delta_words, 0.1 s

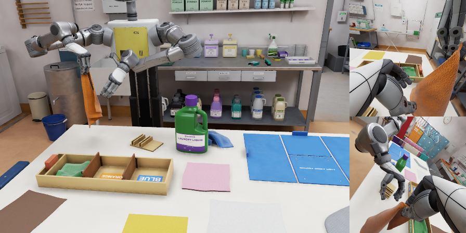R -467 352 1437, 0 100 0, 88 0 -47, 0, tips 17 42 135, 18 57 136, 6 53 135, -11 51 131. L -386 465 1439, -64 77 -8, -12 0 99, 41, tips 14 -22 134, 25 -79 136, 6 -79 135, -11 -80 131. Base. Camera 746, -1 40 92, 100 4 0

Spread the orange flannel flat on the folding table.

R right 0t503526489i503483494m500494497r500500500 L right 2 up 2 tipaway 0 open 1t500500500i500500500m500500500r500500500 B500500500
